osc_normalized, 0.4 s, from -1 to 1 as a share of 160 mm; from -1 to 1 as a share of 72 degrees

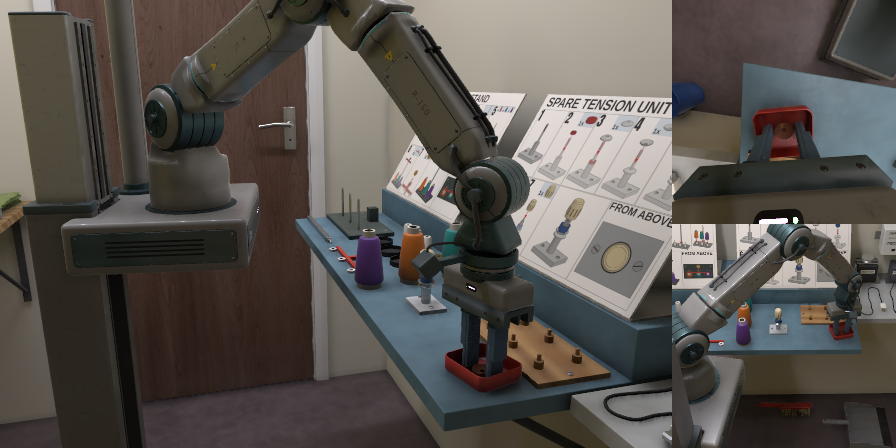R 482 -408 17, 0 0 -100, -41 91 0, 32. Base. Camera 255 -1034 365, 7 97 -25, 100 -7 -1

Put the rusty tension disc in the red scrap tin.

[0.000, -0.001, 0.117, 0.000, 0.000, 0.000, 0.42, 0.000, 0.000, 0.000]
